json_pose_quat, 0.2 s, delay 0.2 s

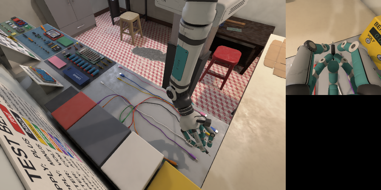R 437 433 87, 19 78 -60, 46 -61 -64, 23, tips 0 -29 146, 28 -9 147, 5 6 146, 12 -17 93, -8 -3 146. Base. Camera 717 393 669, -40 -44 -80, -72 70 -3
{"arm": {"position": [0.437, 0.433, 0.087], "rotation": [0.404, -0.877, -0.177, -0.188], "gripper": 0.023, "thumb": [0.000, -0.029, 0.146], "index": [0.028, -0.009, 0.147], "middle": [0.005, 0.006, 0.146], "ring": [0.012, -0.017, 0.093], "little": [-0.008, -0.003, 0.146]}, "base": [0.000, 0.000, 0.000]}

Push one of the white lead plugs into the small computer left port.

{"arm": {"position": [0.387, 0.412, 0.058], "rotation": [0.402, -0.875, -0.215, -0.164], "gripper": 0.021, "middle": [0.003, 0.004, 0.145], "little": [-0.006, -0.002, 0.145]}}
